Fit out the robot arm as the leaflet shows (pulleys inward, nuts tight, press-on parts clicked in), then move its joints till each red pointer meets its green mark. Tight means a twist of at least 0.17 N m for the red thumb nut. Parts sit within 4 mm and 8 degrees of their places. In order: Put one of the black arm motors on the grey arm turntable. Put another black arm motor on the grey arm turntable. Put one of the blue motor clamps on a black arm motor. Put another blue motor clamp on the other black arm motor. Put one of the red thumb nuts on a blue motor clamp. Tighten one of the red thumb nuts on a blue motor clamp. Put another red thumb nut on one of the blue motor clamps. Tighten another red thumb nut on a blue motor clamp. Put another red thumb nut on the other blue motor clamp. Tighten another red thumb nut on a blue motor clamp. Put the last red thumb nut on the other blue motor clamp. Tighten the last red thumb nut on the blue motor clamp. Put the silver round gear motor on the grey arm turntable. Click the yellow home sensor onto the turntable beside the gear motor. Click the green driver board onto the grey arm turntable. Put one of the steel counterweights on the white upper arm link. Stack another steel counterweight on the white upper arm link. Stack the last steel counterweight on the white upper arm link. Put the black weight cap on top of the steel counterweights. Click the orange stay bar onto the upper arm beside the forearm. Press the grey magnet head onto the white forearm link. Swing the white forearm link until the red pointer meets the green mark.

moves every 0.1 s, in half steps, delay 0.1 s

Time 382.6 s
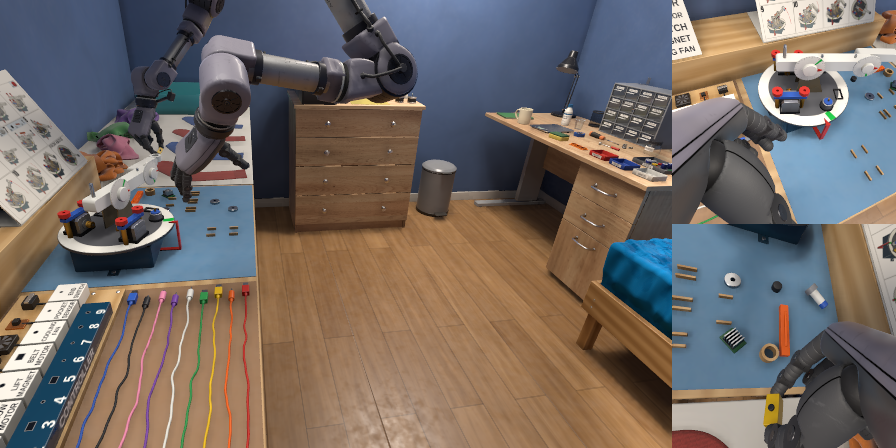C527 R357607581517593533473537411013t512526624i522562626m505545562r488543556l472540551e394493624 L443571441523581554594468509096t515512623i526395624m505394625r484394622l460398603e525523458

R480474520503432477500
R478472520506432478500
R477470523507434477500
R478468525512434477500t504515497i499484494
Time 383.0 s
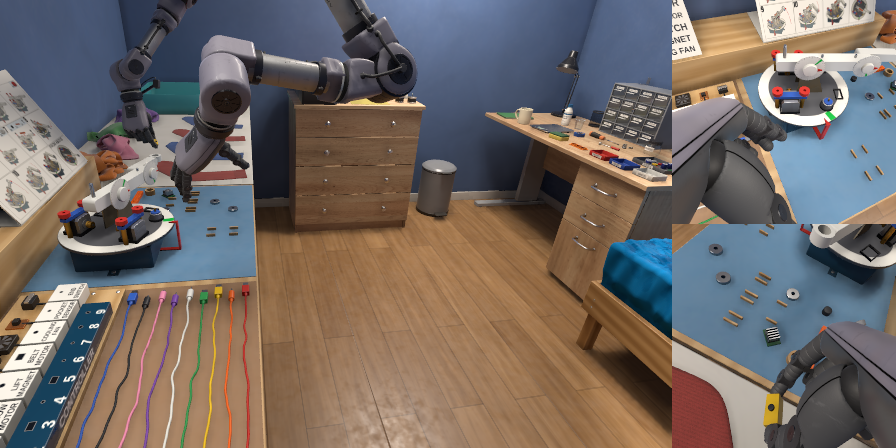C527 R352601585511590543525539412013t512526624i522562626m505545562r488543556l472540551e377488623 L443571441523581554594468509096t515512623i526395624m505394625r484394622l460398603e525523458

R477464528514434478500
R480462529514438478500
R483464527513450481500
R489470520513466485500
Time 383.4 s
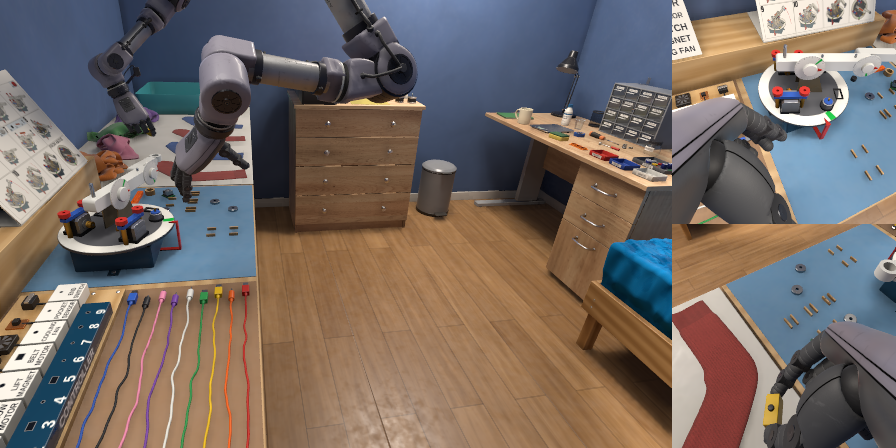C527 R348594591501584554569538438013t512526624i522562626m505545562r488543556l472540551e372491620 L443571441523581554594468509096t515512623i526395624m505394625r484394622l460398603e525523458

R494484511508482492500
R500496504503494497500
Rt503513497i499487496
Rt503508498i499491497
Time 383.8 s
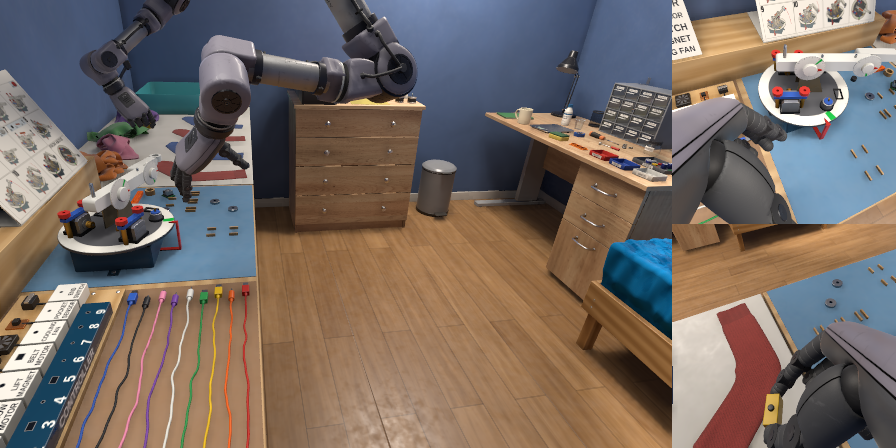C527 R346590594497581558581536453013t512526624i522562626m505545562r488543556l472540551e371493619 L443571441523581554594468509096t515512623i526395624m505394625r484394622l460398603e525523458

Rt503507499i499492498m500500501r500500501l500500501
Rm500500502
R499500498r500499502l500499501
R501500497
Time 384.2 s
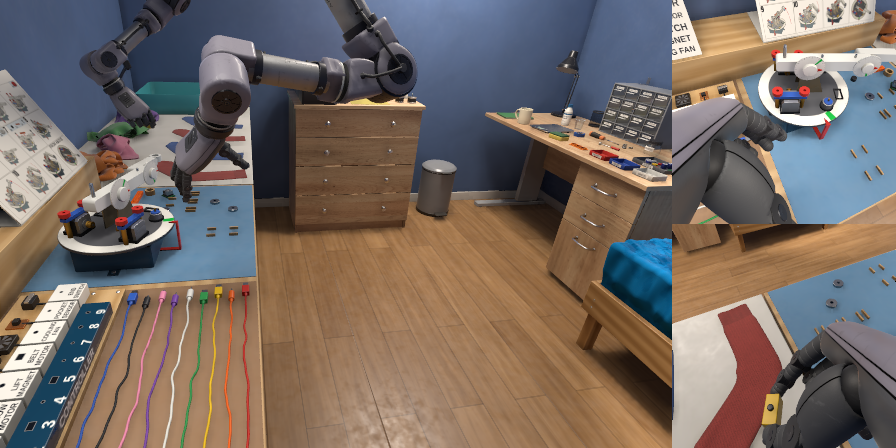C527 R346590594497581558581536453014t513525625i522562626m505545563r488543556l472540551e371493618 L443571441523581554594468509096t515512623i526395624m505394625r484394622l460398603e525523458

hold
hold
hold
B501503502
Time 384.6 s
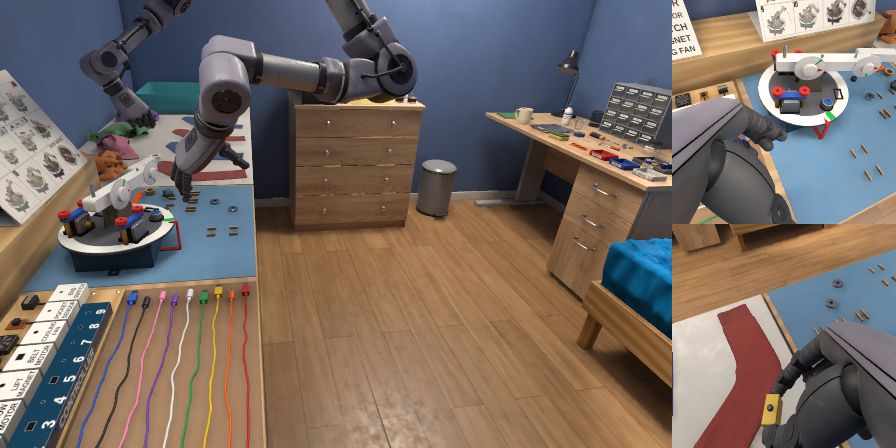C527 R346590594497581559581536453014t513525625i522562626m505545564r488542558l472539552e372494618 L443571441523581554594468509096t515512623i526395624m505394625r484394622l460398603e525523458

B503513508
Rt501508498m500499501l500500501 B505526516
B507538524
B509548530
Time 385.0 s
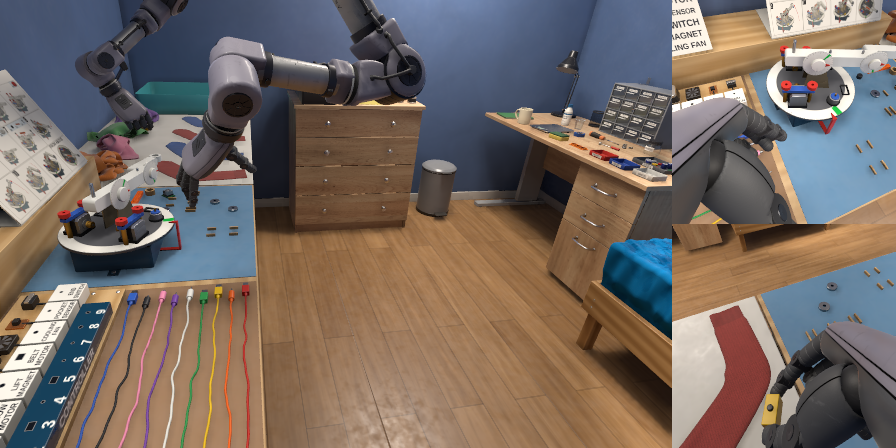C527 R347590584496581558582536456014t513525625i522562626m505544565r488542558l472539552e372494612 L449571435521581555594468512096t515512623i526395624m505394625r484394622l460398603e529523456

R501502497 B510554534
B511558536
B511561538
B510557536
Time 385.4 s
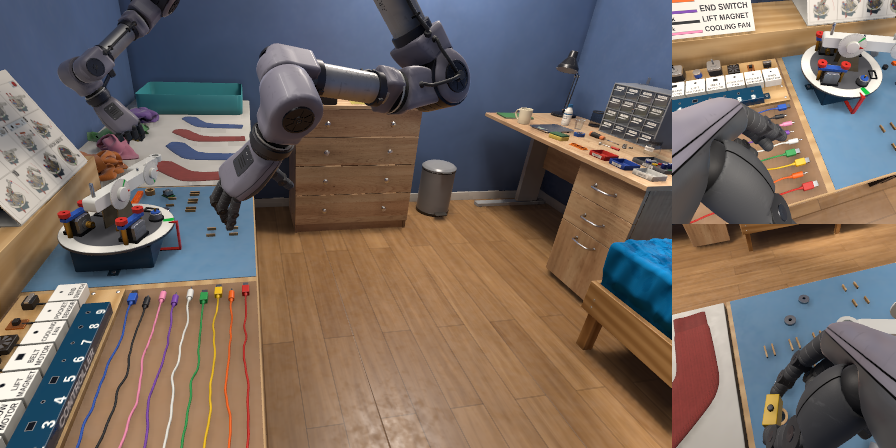C527 R353590552489581557586536465013t513525624i522562626m505544565r488542558l472539553e374494584 L471571414515581557592468522096t515512623i526395624m505394625r484394622l460398603e546523444

B509552533
B508543528
B506533521
B504520513
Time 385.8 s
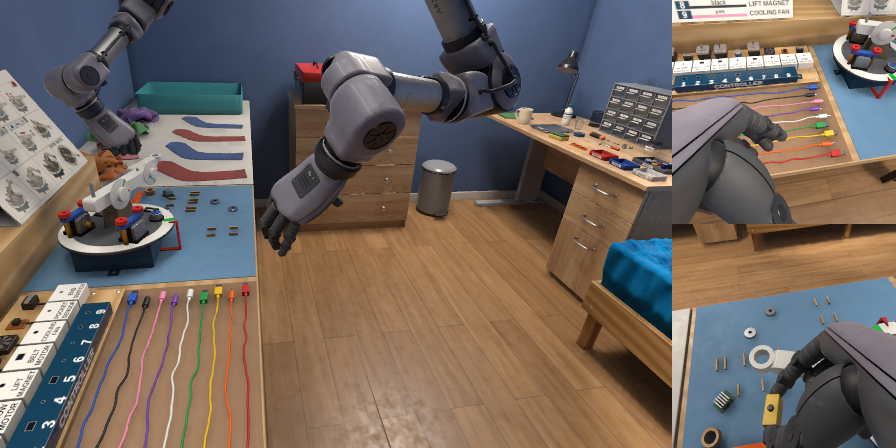C527 R361590524484581556589536473013t513525624i522562626m505544565r488542558l472539553e380494556 L492571398509581558590468531096t515512623i526395624m505394625r484394622l460398603e565523435

B502508506
hold
hold
hold
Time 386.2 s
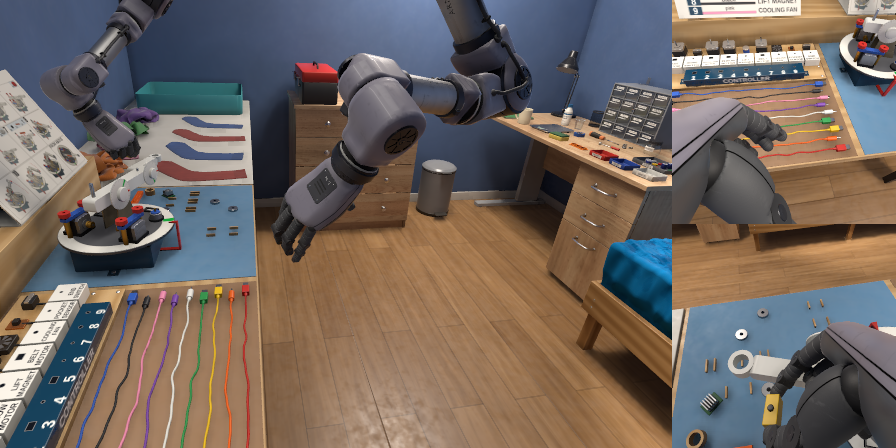C527 R362590520483581556590536475013t513525624i522562626m505544565r488542558l472539553e381494550 L495571396508581559589468532096t515512623i526395624m505394625r484394622l460398603e569523433

hold
hold
R484512513499494496500
R466528528497486492500
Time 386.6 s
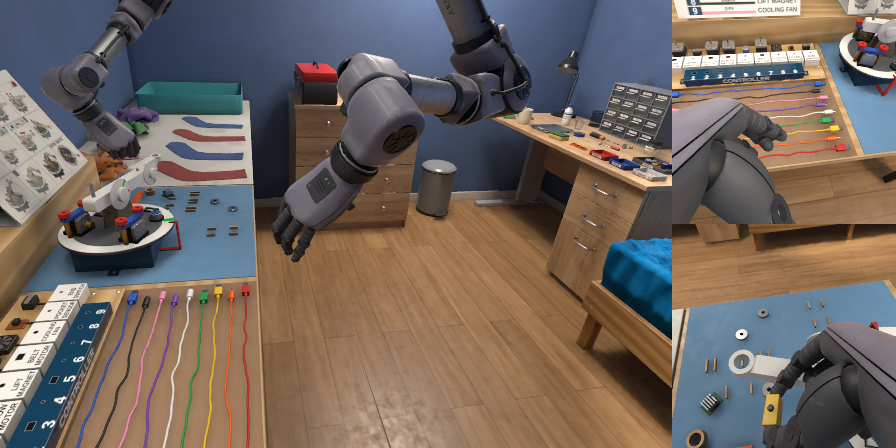C527 R362590521483581556590536476013t513525624i522562626m505544565r488542558l472539553e381494550 L495571397508581558589468532096t515512623i526395624m505394625r484394622l460398603e569523433

R460546543496482488500
R462562555498478486500t501509499i500491497
R473574559499474484500t501511498i499490496m500501499r500501499l500500499
R485582559499472482500t501512498i499488496m500501498
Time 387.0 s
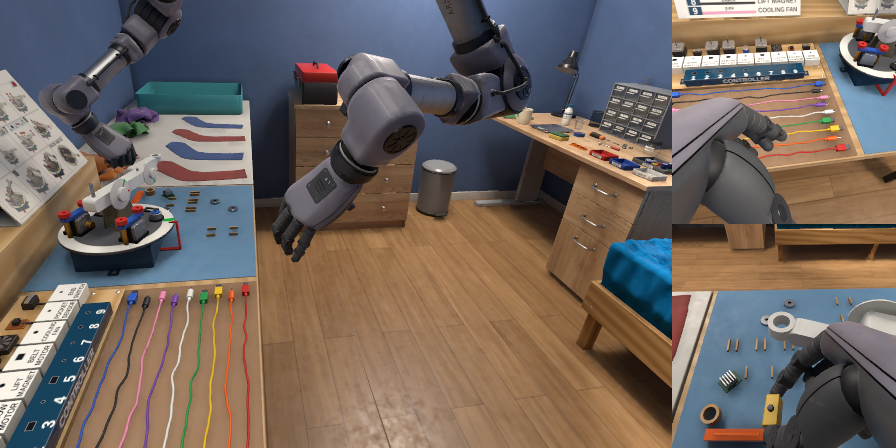C527 R354600529483584552595528486013t513525624i522562626m505544565r488542558l472539553e386505545 L495571397508581558589468532096t515512623i526395624m505394625r484394622l460398603e569523433

R505588556501472480500t502514497i499487496l500501498
R524588551503474481500t503515496i499486495r500500499
R541576538506478485500t504516496i499485494m500500499
R545564525505484491500
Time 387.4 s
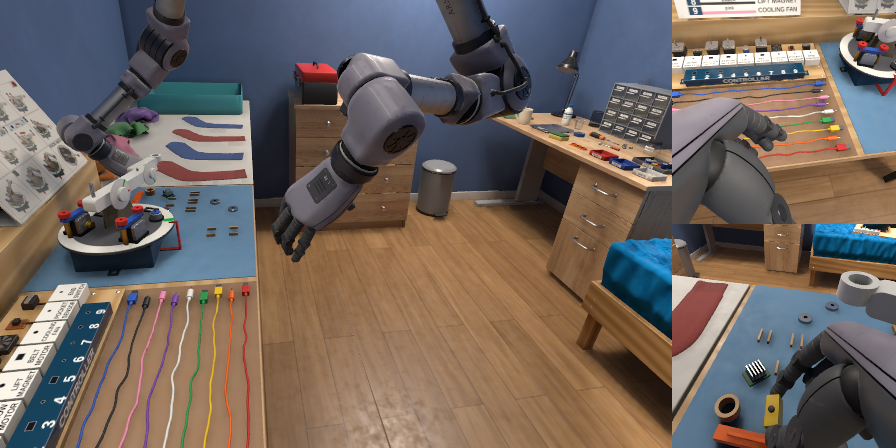C527 R356621542487586549599511507013t511526624i522562626m505545563r488543556l472540551e393523530 L495571396508581558589468532096t515512623i526395624m505394625r484394622l460398603e569523433

R531550513504492497500
R515540506502496500500
R502522500
hold
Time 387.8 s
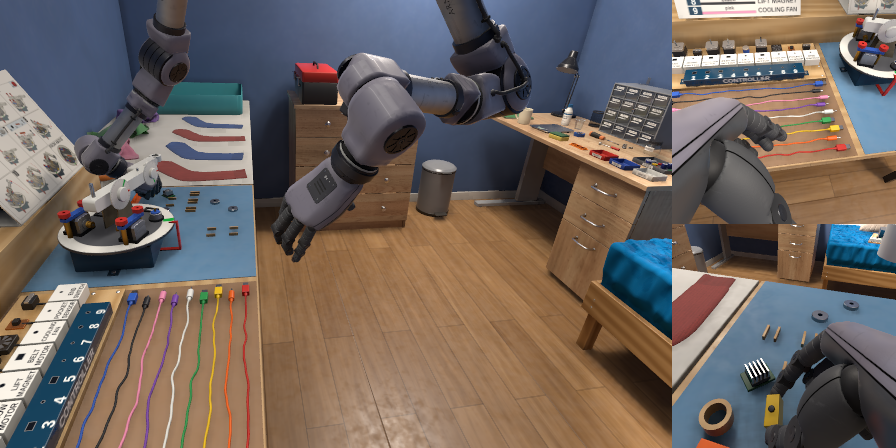C527 R362630545487586550599507513013t511525624i522561625m505545563r488543556l472540551e396530519 L495571396508581558589468532096t515512623i526395624m505394625r484394622l460398603e569523433

Rt504513497i499488496
Rt504509499i500492498
Rt504507499i500493498m500500501l500500501
Rt503507499r500500501
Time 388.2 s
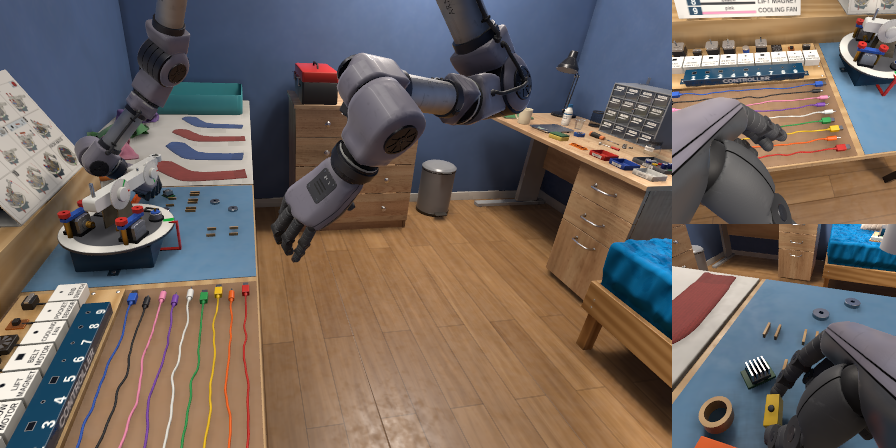C527 R361631545487586550599508513013t512525624i522562626m505545563r488543556l472540551e396530518 L495571396508581558589468532096t515512623i526395624m505394625r484394622l460398603e569523433

Rm500499502l500499501
R500498502t501508499l500499501
hold
hold
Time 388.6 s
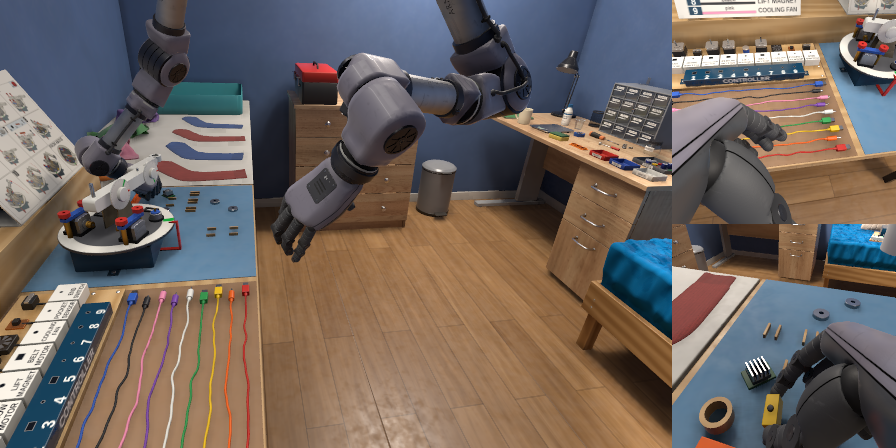C527 R361631545487586550599508513013t513525625i522562626m505544565r488543557l472539552e396530518 L495571396508581558589468532096t515512623i526395624m505394625r484394622l460398603e569523433

hold
R498508500
R498514500
R500514498
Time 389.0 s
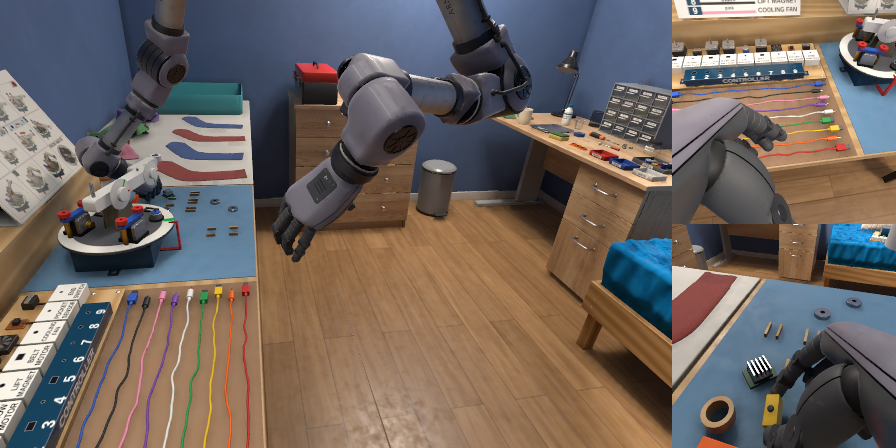C527 R361632545487586550599508513013t512525625i522562626m505544565r488543557l472539552e396531517 L495571397508581558589468532096t515512623i526395624m505394625r484394622l460398603e569523433

R502512500t502508498r500499501
R500508500
hold
Rt501508499i499490497
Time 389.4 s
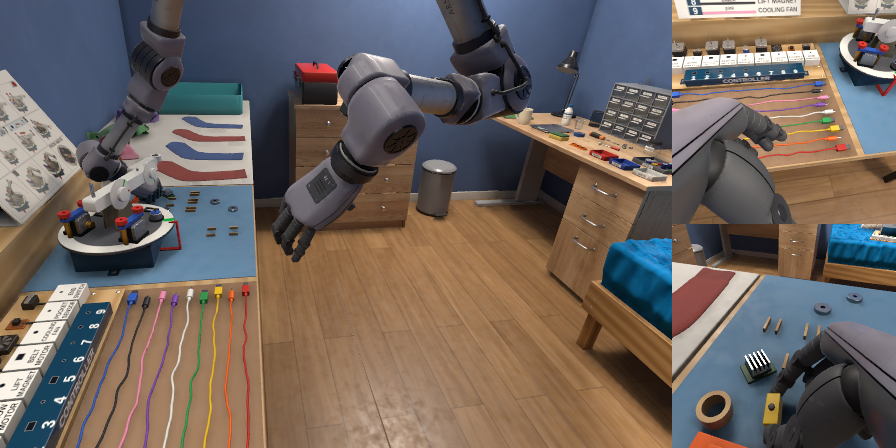C527 R361634545487586550599508513013t513525624i522563626m505544565r488542558l472539552e394532512 L495571396508581558589468532096t515512623i526395624m505394625r484394622l460398603e569523433

Rt501510498i499489496m500501499r500501499l500500499
Rt501508498i499491497
Rt501503499i500497499m500500499r500500499l500501500
Rt501500500i500501500m500499501r500499501l500500501
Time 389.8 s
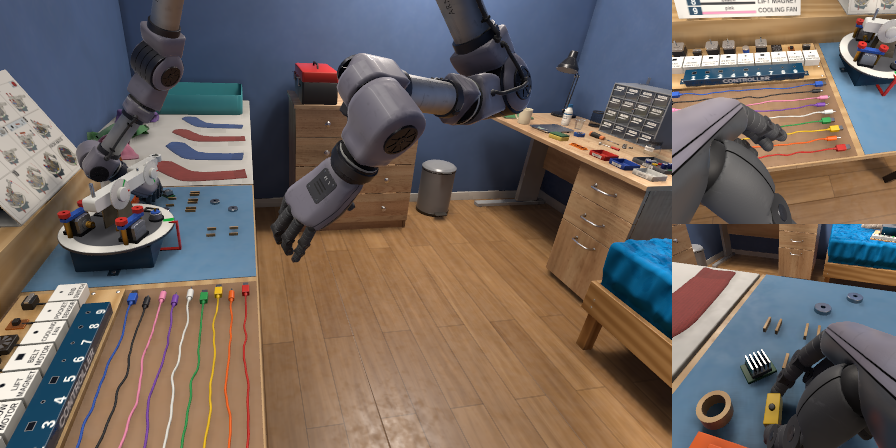C527 R361634545487586550599508513013t512525624i522563626m505545564r488543557l472539552e394532512 L495571396508581558589468532096t515512623i526395624m505394625r484394622l460398603e569523433

Rt500499500
Rt500499500i500501500
Rt500499500i500501500
Rt500497500i500503500
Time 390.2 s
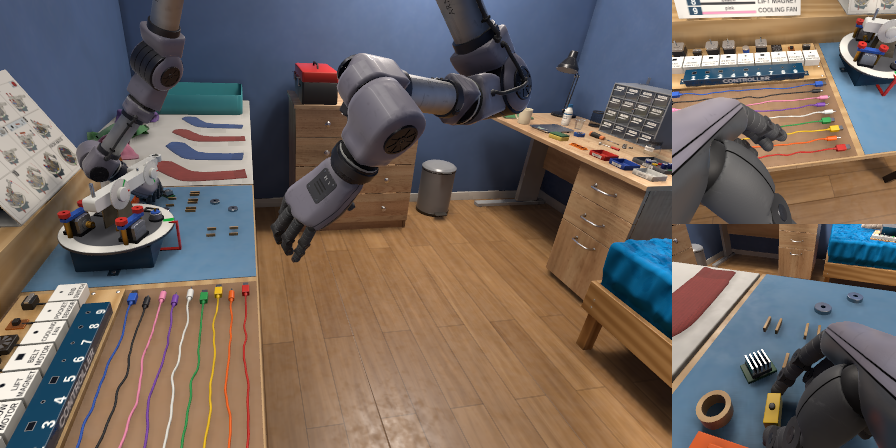C527 R361634545487586550599508513015t513524624i522565626m505544565r488542558l472539553e394532512 L495571396508581558589468532096t515512623i526395624m505394625r484394622l460398603e569523433

Rt501494500i501508500m500500503r500499502l500499502
Rt502495500i501507500m500500506r500499505l500499504
Rt502498500m500500506r500499506l500499504
R500496500t501501500i500501500m500500505r500499505l500499504
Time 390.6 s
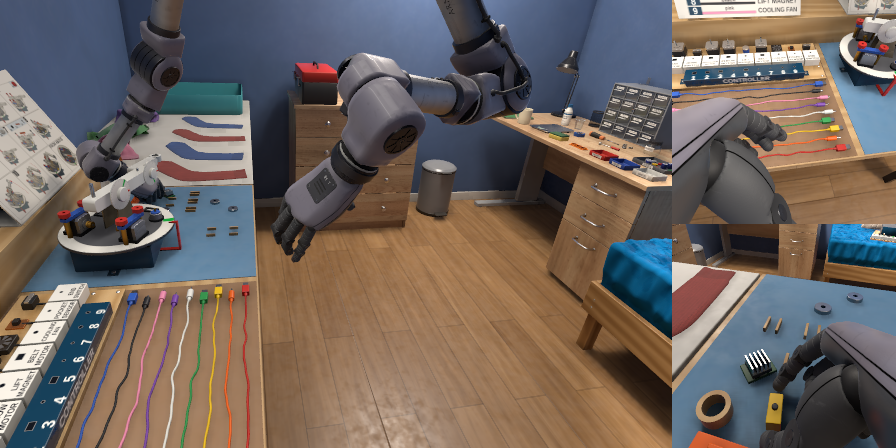C527 R361634545487586550599508513024t514519624i523572626m505544569r489540561l473538555e394532512 L495571396508581558589468532096t515512623i526395624m505394625r484394622l460398603e569523433

R500480500m500500504r500500503l500499503
R500460502r500500502
R501454504
R500460502
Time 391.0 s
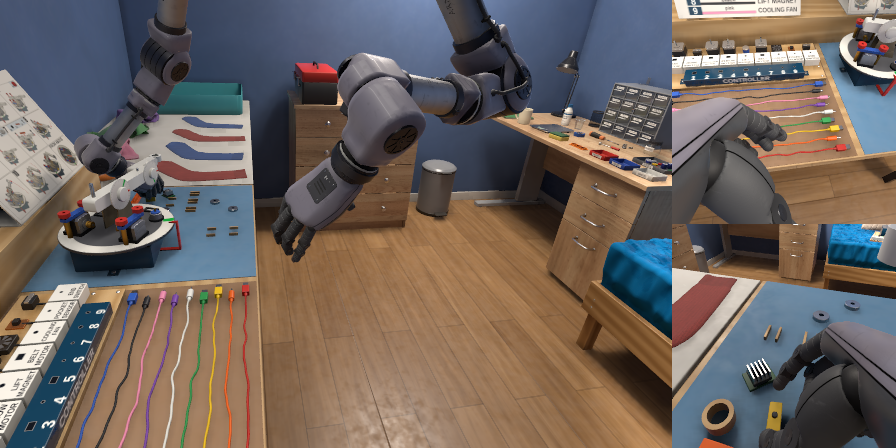C527 R361630545486586550599508513023t515520624i523572626m505544574r489540565l473537559e397530520 L495571396508581558589468532096t515512623i526395624m505394625r484394622l460398603e569523433

R500476498
R500492500
hold
hold
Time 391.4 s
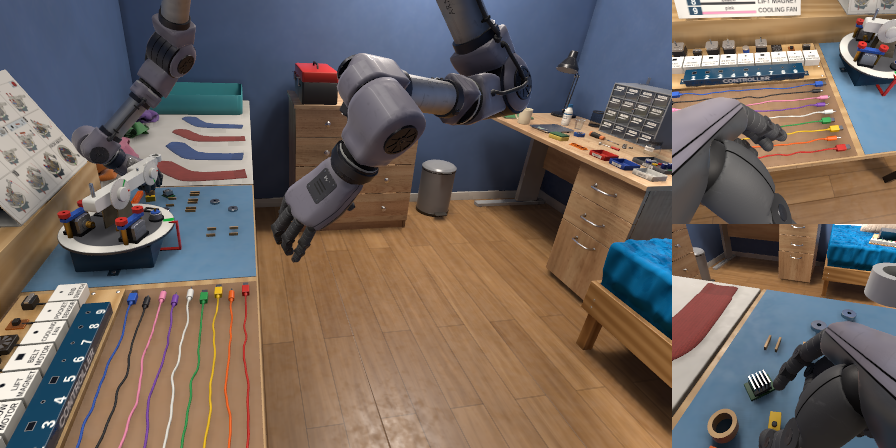C527 R361624545486586550599508513023t515520624i523572626m505544574r489540566l473537559e398526528 L495571396508581558589468532096t515512623i526395624m505394625r484394622l460398603e569523433

hold
Rt500497501i500505501m500500504
Rt500487502i501515502m500505523
Rt500476501i502526500m500528544
Rt501473498i503526498m500552544
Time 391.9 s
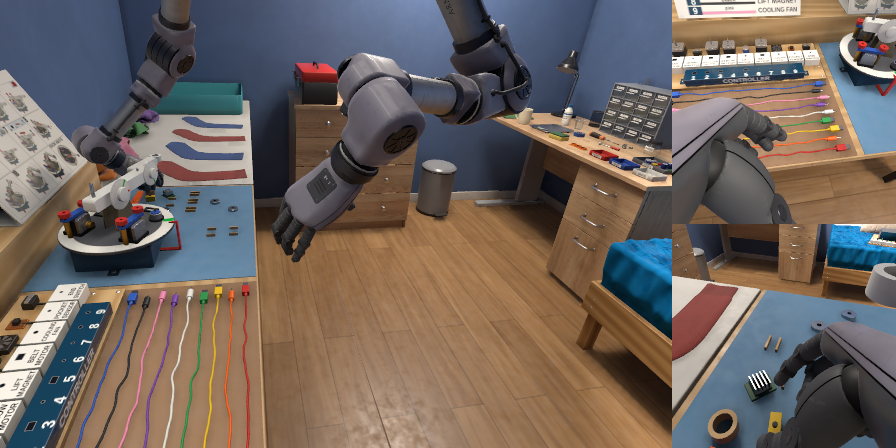C527 R361624545487586550599508513036t514512626i524582628m505544589r489540566l473537559e398526527 L495571396508581558589468532096t515512623i526395624m505394625r484394622l460398603e569523433

Rt501480497m500552527
Ri501508498m500537508
Ri500503499m500518500
hold
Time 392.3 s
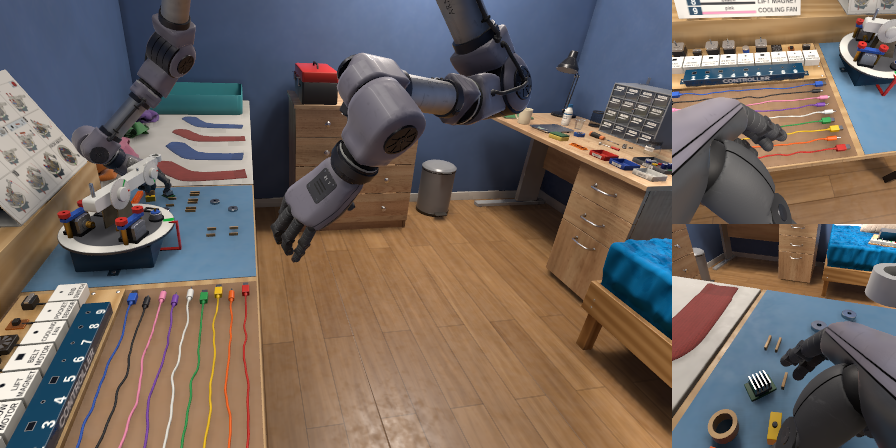C527 R361624545487586550599508513096t515488623i526604625m505602626r489540566l473537559e398526527 L495571396508581558589468532096t515512623i526395624m505394625r484394622l460398603e569523433

R498500502t500501500i500498500m500498499
R497494517t500505501i499495501m500493500
R493488532t500508501i499492500m500489500
R492486540t500510501i499493499m500489500
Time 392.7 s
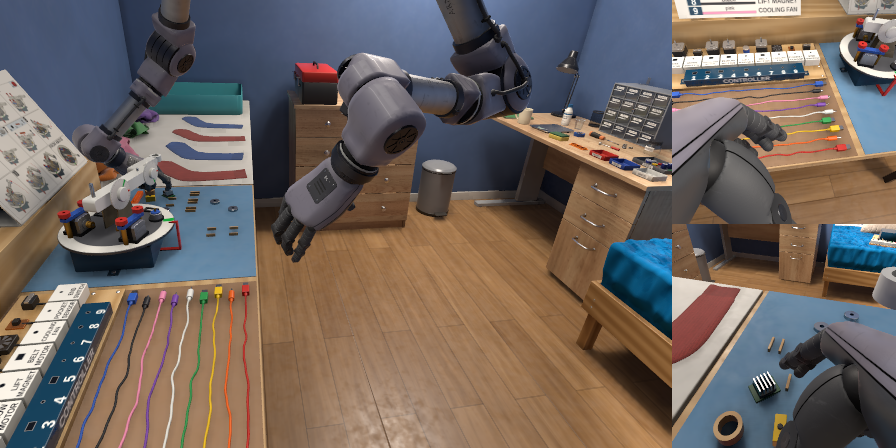C527 R361623548487586550599508513094t515491624i525599627m505601625r489540566l473537559e398526528 L495571396508581558589468532096t515512623i526395624m505394625r484394622l460398603e569523433

R496482539t500510500i499494498m500489500
R502478536t500511500i499494499m500489500
R506474536t500511500i499492500m500489500
R509472531t499511500i499490500m500489500
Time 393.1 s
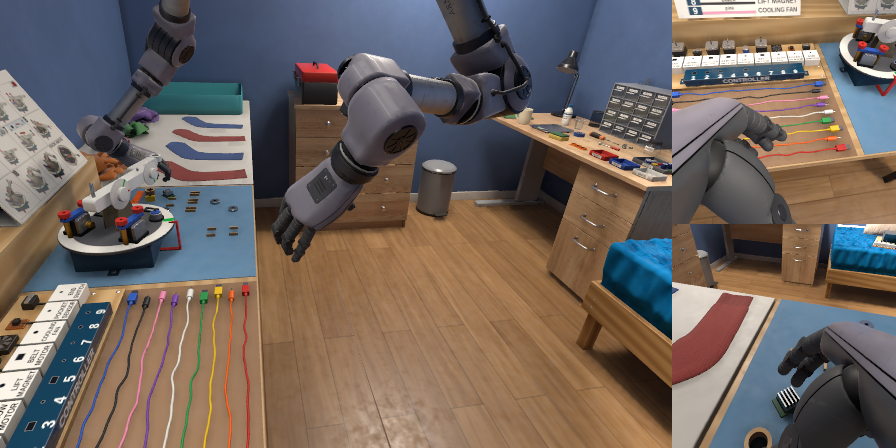C527 R360620555487586550599508513072t516502624i525591625m505588625r489540566l473537559e397521535 L495571396508581558589468532096t515512623i526395624m505394625r484394622l460398603e569523433

R512470526t500511500i499489500m500489500
R516466522t500511500i499489500m500489500
R517464516500500500500t500510500i499489500m500490500
R515462508t500510500i499489500m500495500
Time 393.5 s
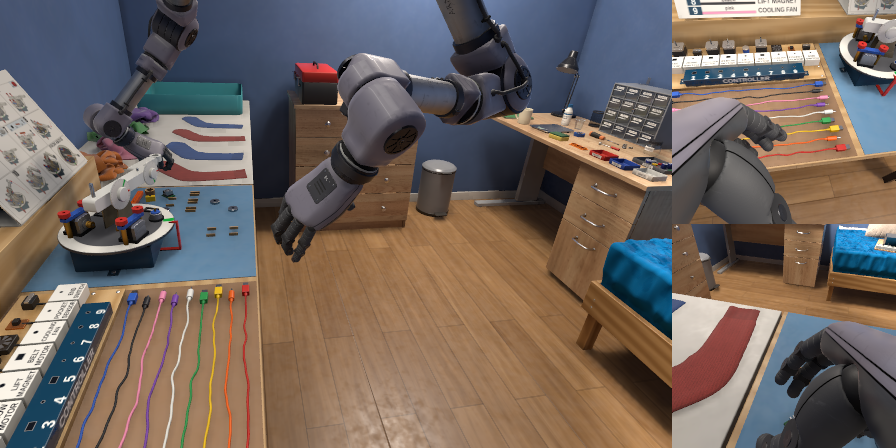C527 R363612561486586550599508513042t515517624i523577625m505573625r489540566l473537559e396512545 L495571396508581558589468532096t515512623i526395624m505394625r484394622l460398603e569523433

R514462502i500496500m500496500
R516462497t500503500i500496500
R515460495t500499500i500499500m500499500
R518460497t500504499i500496499m500498499r500500499
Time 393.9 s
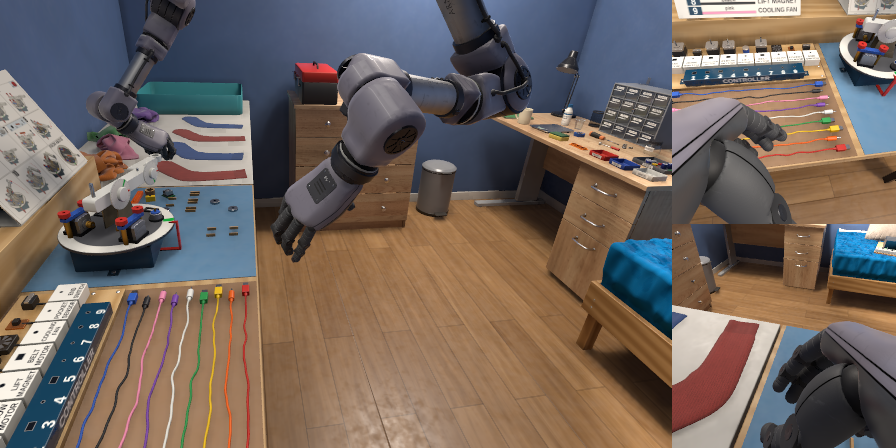C527 R367604562486586550599509513029t515525624i523570625m505568625r489540566l473537559e394500553 L495571396508581558589468532096t515512623i526395624m505394625r484394622l460398603e569523433

R520464499t500501500i500499500m500500501r500500501
R522468500t500502500m500499500r500500501
R521474503t500506499i500498500m500497499r500500499l500500499
R512484502500500498500t500501500i500501500m500500499r500500499l500500501
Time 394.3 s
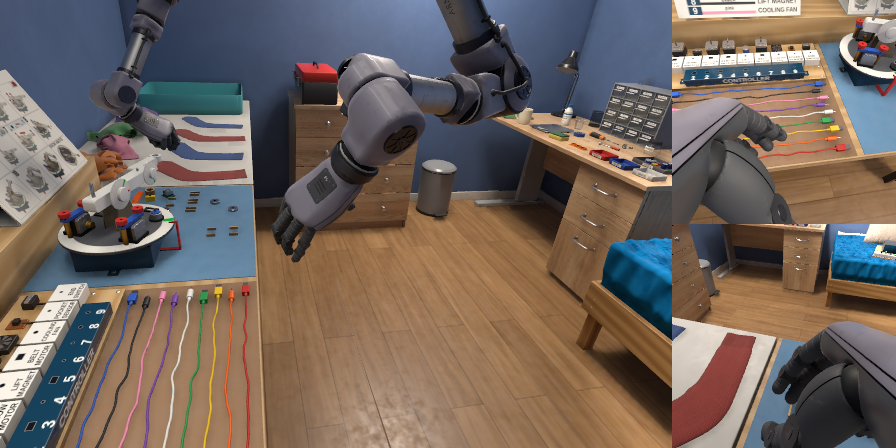C527 R372595561486586550599508513026t515526624i522568625m505567625r489540566l473537559e387487557 L495571396508581558589468532096t515512623i526395624m505394625r484394622l460398603e569523433

Rt500499500i500500501m500501500r500500499
R500500500i500501501r500500501l500500501
Rm500501501
B499499500
B496498503
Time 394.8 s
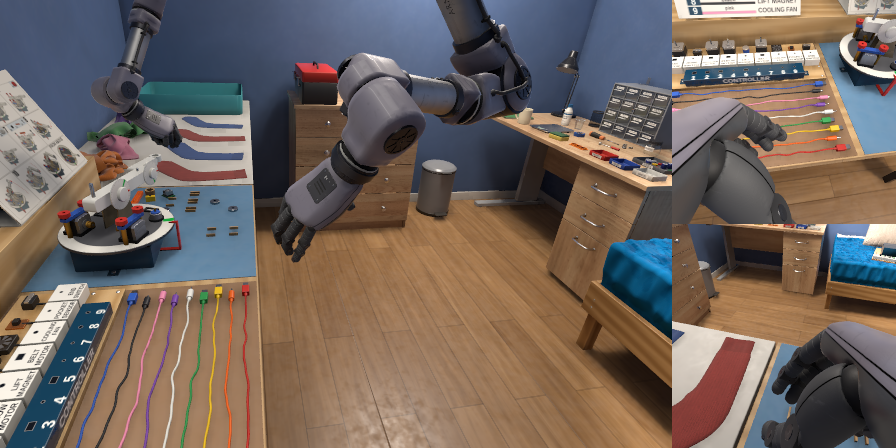C527 R373594562487586550599508513026t515527624i522567626m505567625r489540566l473537560e385483558 L495571396508581558589468532096t515512623i526395624m505394625r484394622l460398603e569523433

B489497510
R500500502 B482494517
B474491525
B466489531
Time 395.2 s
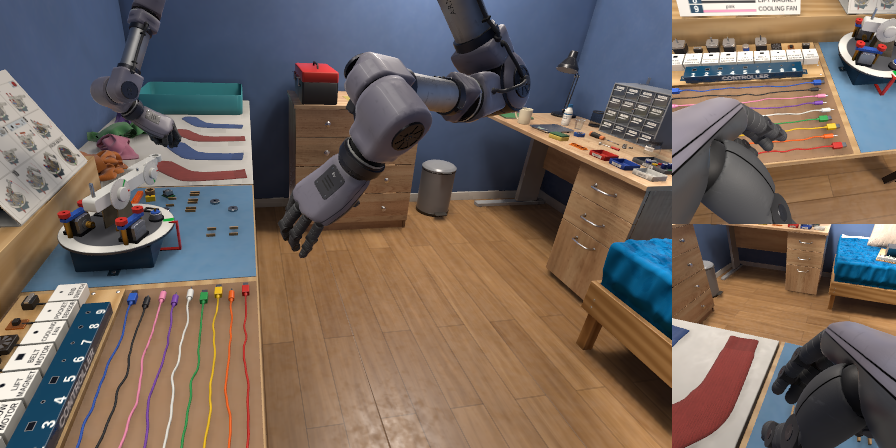C527 R371594563485586549598508516026t515527624i522567626m505567625r489540566l473537560e384483560 L498571401507581559588468534096t515512623i526395624m505394625r484394622l460398603e571523440

B460487537
B454484542
B449482547
B444480552
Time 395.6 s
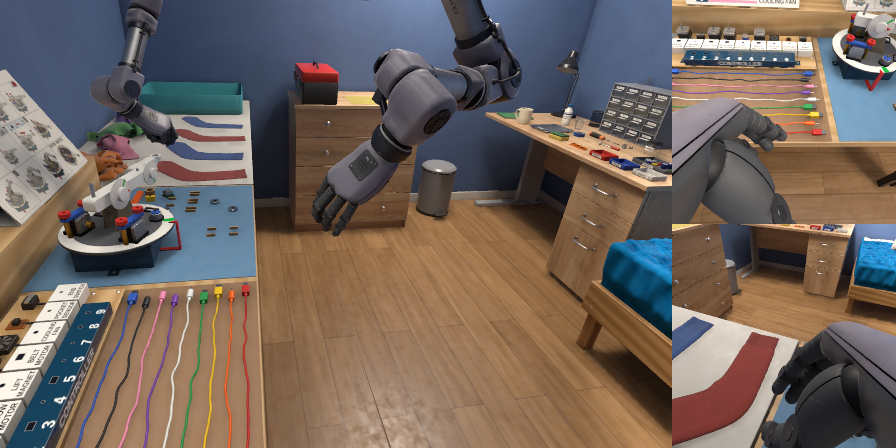C527 R366594568480586547596508527026t515527624i522567626m505567625r489540566l473537560e378483566 L509571421500581559584468544096t515512623i526395624m505394625r484394622l460398603e578523468

B440479556
B438478558
B438477559
B435476561
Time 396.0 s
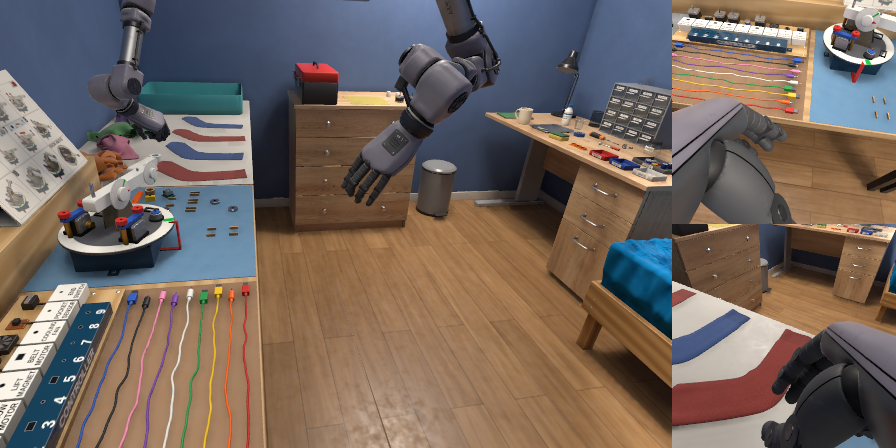C527 R356594575472586544590508542026t515527624i522567626m505567625r489540566l473537560e369483575 L522571454490581558575468557096t515512623i526395624m505394625r484394622l460398603e582523512

B435476561
B435477560
B437477559
B439478557
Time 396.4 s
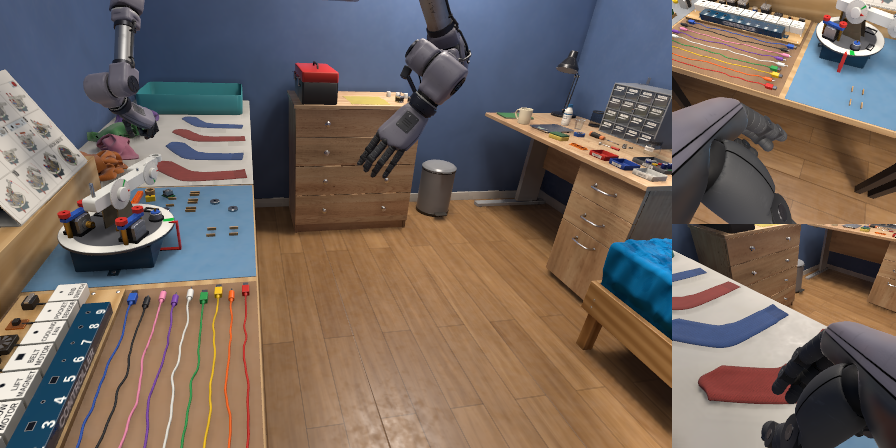C527 R344594580465586538581508559026t515527624i522567626m505567625r489540566l473537560e356483583 L530571493479581555563468571096t515512623i526395624m505394625r484394622l460398603e578523561

B442479554
B446481550
B451483546
B457485541
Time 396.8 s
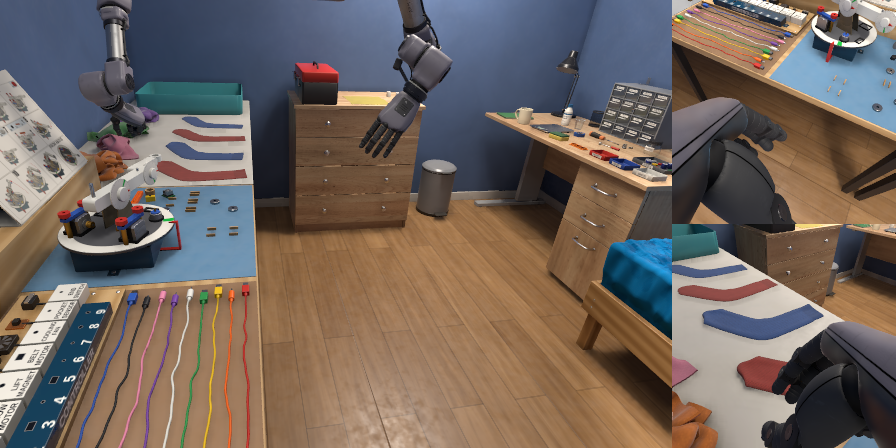C527 R333594583459586532571508570026t515527624i522567626m505567625r489540566l473537560e344483588 L530571524471581552552468579096t515512623i526395624m505394625r484394622l460398603e566523603

B463487535
B468489529
B475492523
B484495515
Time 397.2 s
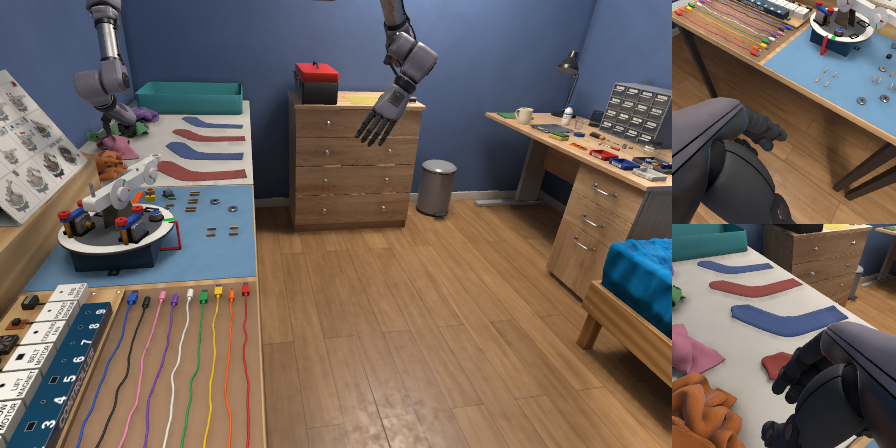C527 R325594583456586527562508578026t515527624i522567626m505567625r489540566l473537560e336483590 L527571549465581548542468585096t515512623i526395624m505394625r484394622l460398603e554523630

B491497509
hold
hold
hold
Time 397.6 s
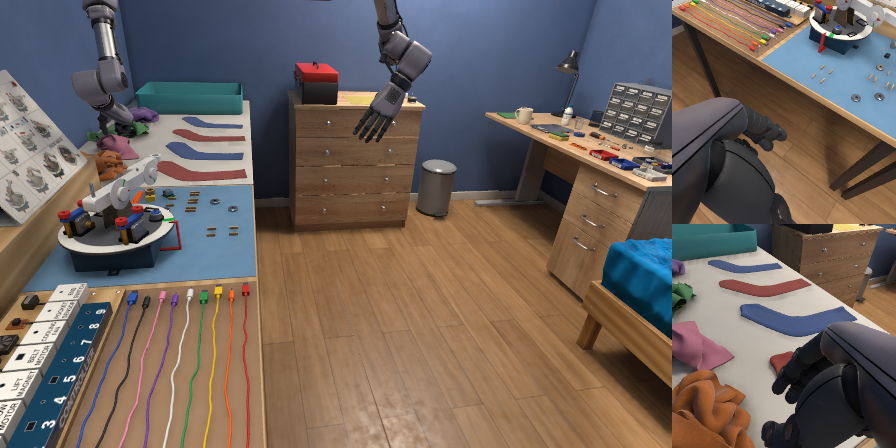C527 R322594584455586525559508580026t515527624i522567626m505567625r489540566l473537560e333483590 L526571558464581546539468586096t515512623i526395624m505394625r484394622l460398603e551523637

hold
hold
R510508487500520497500
R522518474499542494500
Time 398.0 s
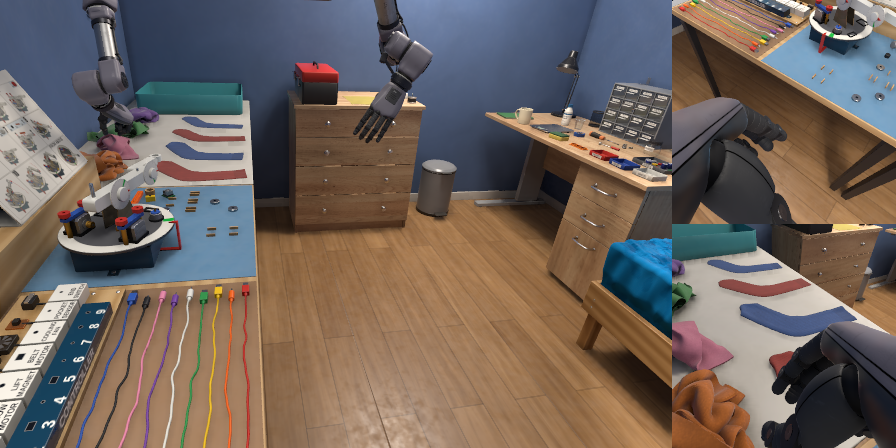C527 R322594583456586526560508579026t515527624i522567626m505567625r489540566l473537560e333483590 L526571557464581547539468586096t515512623i526395624m505394625r484394622l460398603e551523636

R530526460498558493500
R536530459497566490500
R537532458496570489500
R537532458493572490500
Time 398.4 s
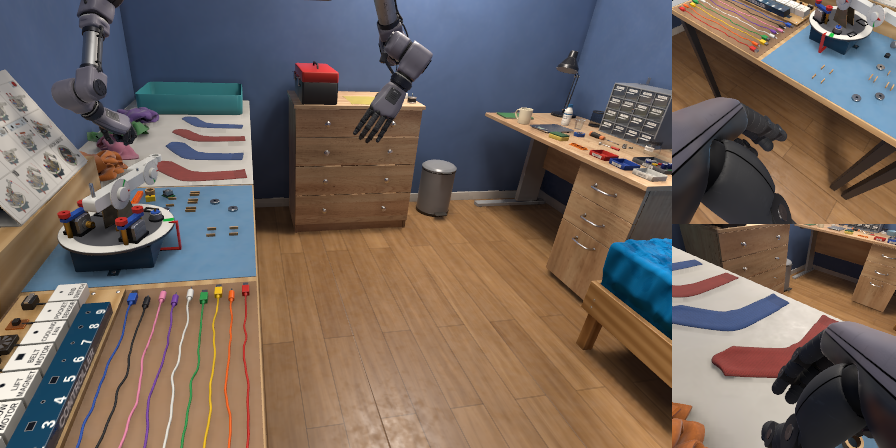C527 R329599577473588539586505550026t515527624i522567626m505567625r489540566l473537560e335491585 L526571557464581546539468586096t515512623i526395624m505394625r484394622l460398603e551523637

R536530459490572493500
R536532459490572493500
R536532462489570494500
R537532460490572497500
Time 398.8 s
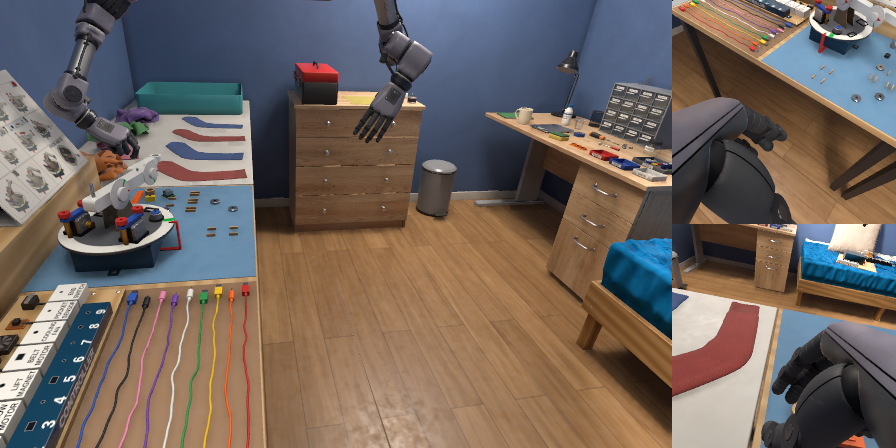C527 R339608566505592540600499491026t515526624i522567626m505567625r489540566l473537560e338498582 L526571557464581546539468586096t515512623i526395624m505394625r484394622l460398603e551523637

R536532462490572497500
R538534463488572499500
R541532466487572500500
R541532466488572503500
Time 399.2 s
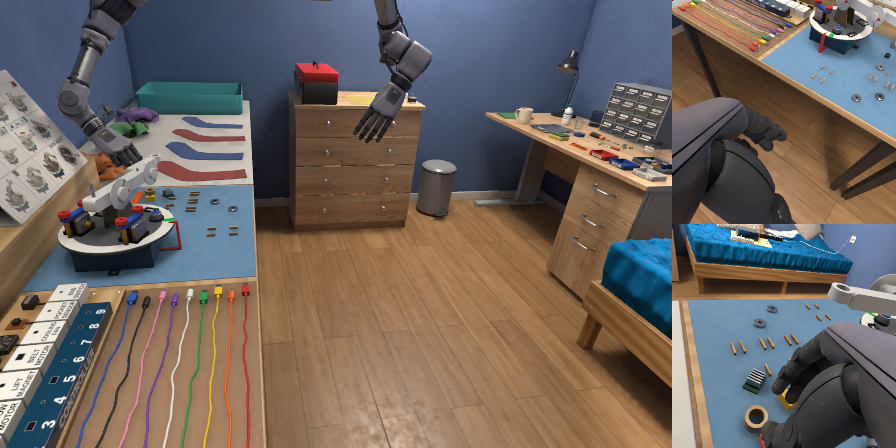C527 R348615557524594525580495440026t515526624i522567626m505567625r489540566l473537560e341501585 L526571557464581546539468586096t515512623i526395624m505394625r484394622l460398603e551523637

R541532466489570504500
R541530468489566504500
R532524477492554504500
R524516485495538504500
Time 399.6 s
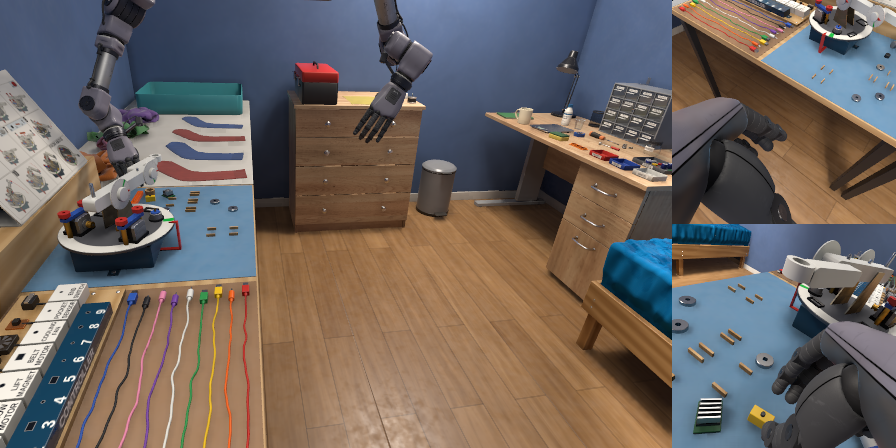C527 R357621548529596503540491409026t515526624i522567626m505567625r489540566l473537560e345503593 L526571557464581547539468586096t515512623i526395624m505394625r484394622l460398603e551523637

R513508492496520502500
hold
R500500500
hold
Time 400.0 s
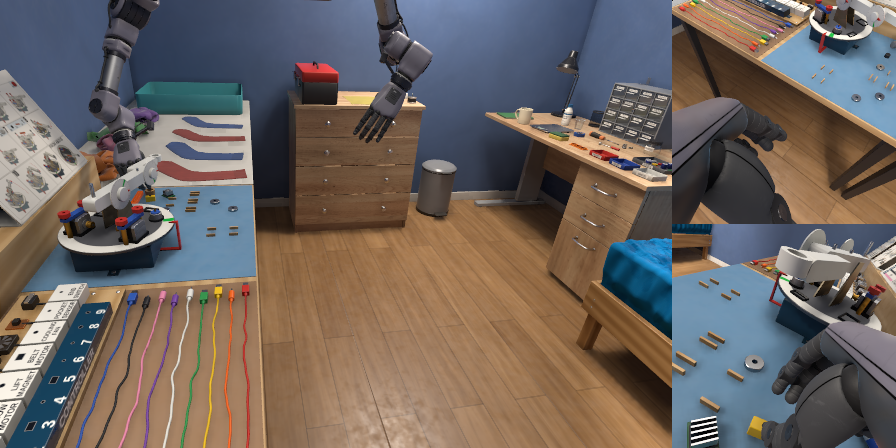C527 R359623547528596498528490404026t515526624i522567626m505567625r489540566l473537560e347505596 L526571557464581546539468586096t515512623i526395624m505394625r484394622l460398603e551523637

hold
hold
hold
R503500500
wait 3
R500516500
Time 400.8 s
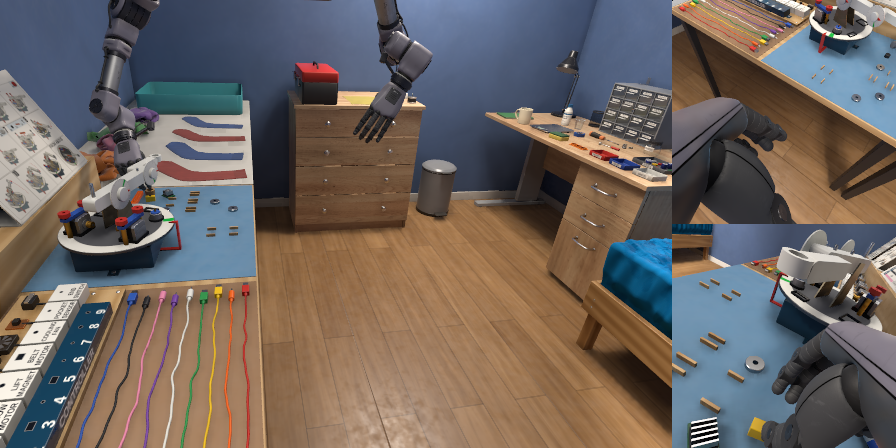C527 R360623546528596498528489405026t515526624i522567626m505567625r489540566l473537560e347505596 L526571557464581546539468586096t515512623i526395624m505394625r484394622l460398603e551523637

R500534500
R501538498
R500534500
R498526499
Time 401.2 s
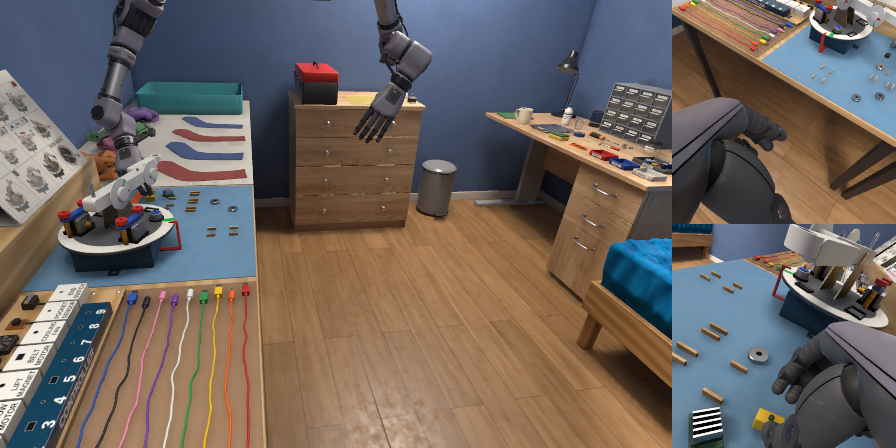C527 R360629546528596497528489405026t515526624i522567626m505567625r489540566l473537560e351511594 L526571557464581546539468586096t515512623i526395624m505394625r484394622l460398603e551523637

R500518500
R500510500
hold
hold
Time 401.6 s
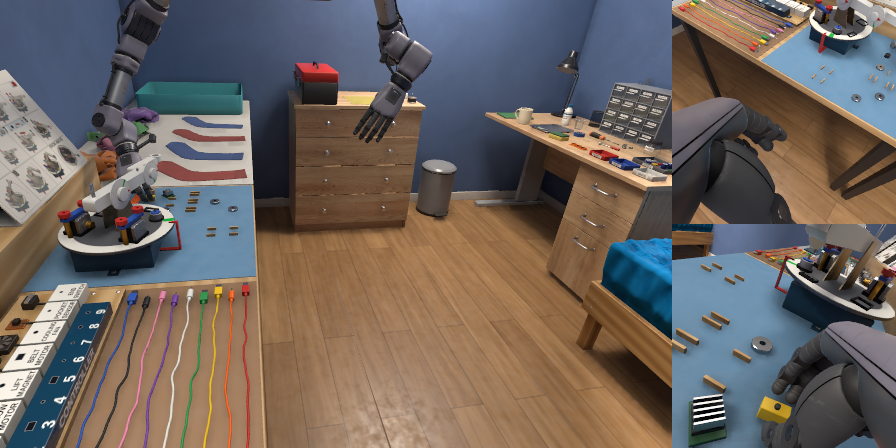C527 R360633546528596498528489405026t515526624i522567626m505567625r489540566l473537560e355515592 L526571557464581546539468586096t515512623i526395624m505394625r484394622l460398603e551523637

Rt500501501i500496500m500498500
Rt500504501i499493500m500495500
Ri499493499m500495500
Rt500506500i499493500m500495500
Rt500506500i499494500m500495500
